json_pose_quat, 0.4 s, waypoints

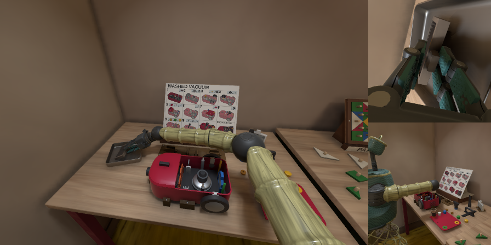R 612 566 55, -28 82 -50, 17 -47 -87, 22. Base. Camera 135 30 629, 81 28 -52, 33 -94 0
{"arm": {"position": [0.612, 0.566, 0.055], "rotation": [0.493, -0.854, -0.147, 0.081], "gripper": 0.022}, "base": [0.000, 0.000, 0.000]}

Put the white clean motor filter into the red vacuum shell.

{"arm": {"position": [0.616, 0.557, 0.061], "rotation": [0.493, -0.854, -0.148, 0.079]}}
